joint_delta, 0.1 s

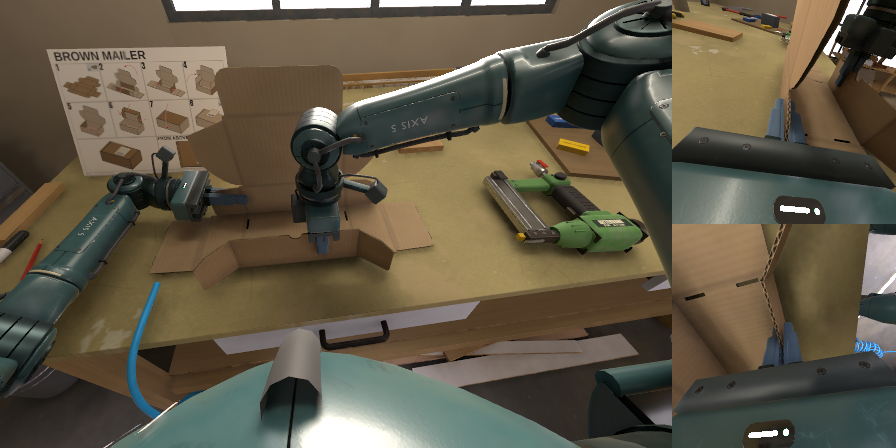R joints 108 17 -111 101 -76 71 -12, 414 -21 48, 0 2 -100, -100 -1 0, 3. L joints 47 31 -35 60 -56 81 -85, 559 141 57, 1 -98 -18, -100 0 -1, 3. Torso joints 285. Base. Head -7 46. Camera 110 -10 414, 69 -8 -72, -12 -99 0

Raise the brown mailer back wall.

R499495499493498501504497 L503497496492497504499497
